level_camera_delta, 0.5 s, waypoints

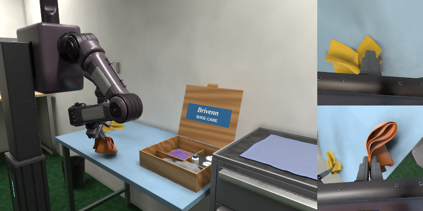R -289 403 1105, 17 77 62, -20 64 -74, 4. L -376 441 1530, 8 99 7, -93 10 -35, 0. Base. Camera 523, 0 21 98, 100 0 0

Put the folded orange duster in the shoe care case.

R623403552475479504496 L500500500 B500500500
